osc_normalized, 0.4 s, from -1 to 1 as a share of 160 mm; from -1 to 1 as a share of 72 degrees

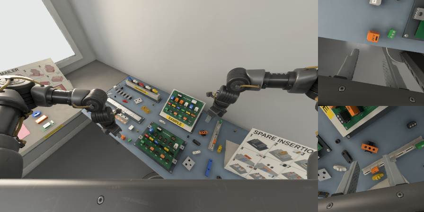R 469 -315 175, 0 1 -100, 60 -80 -1, 45. L 394 261 117, 0 0 -100, -61 -79 0, 45. Base. Head 0 52. Camera 125 0 736, 62 0 -79, 0 -100 0

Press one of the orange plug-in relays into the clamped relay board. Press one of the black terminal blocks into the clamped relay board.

[0.333, -0.348, 0.068, 0.000, -0.001, -0.548, 0.19, 0.000, 0.000, 0.000, 0.000, 0.000, 0.000, 0.19, 0.000, 0.000, 0.000, 0.000, 0.000]
